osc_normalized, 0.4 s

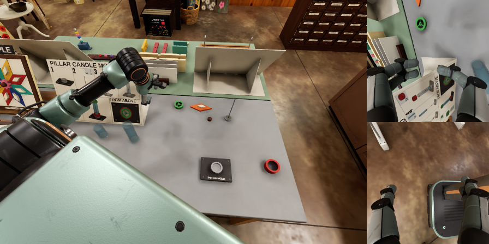R -109 -314 630, -60 16 -78, -2 98 22, 126, tips 0 -75 146, 12 74 147, -12 74 147. L 471 417 1048, 38 18 -91, -88 -22 -42, 32, tips 0 25 130, 12 -24 131, -12 -24 131. Base. Head 32 55. Camera 114 35 1553, 49 31 -82, 53 -85 0

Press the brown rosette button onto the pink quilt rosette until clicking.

[-0.003, 0.000, 0.000, 0.004, 0.000, 0.000, -1.00, 0.000, 0.000, 0.000, 0.000, 0.000, 0.000, 0.000, 0.000, 0.000, -0.004, 0.004, -0.001, 0.000, 0.000, 0.000, 0.48, 0.000, 0.000, 0.000, 0.000, 0.000, 0.000, 0.000, 0.000, 0.000, 0.013, -0.124, -0.077, 0.000, 0.000]
